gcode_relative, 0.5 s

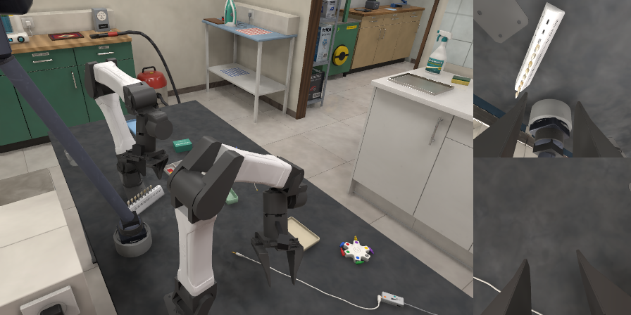R 262 -350 104, -18 -46 -87, -94 33 2, 52. L 104 145 123, -19 -21 -96, 72 -69 1, 52. Camera -62 -728 727, 40 75 -53, 89 -45 3

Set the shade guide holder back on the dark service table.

T2 G91 G1 X90.8 Y17.5 Z15.8 A-0.2 B0.1 C27.1 S51.7
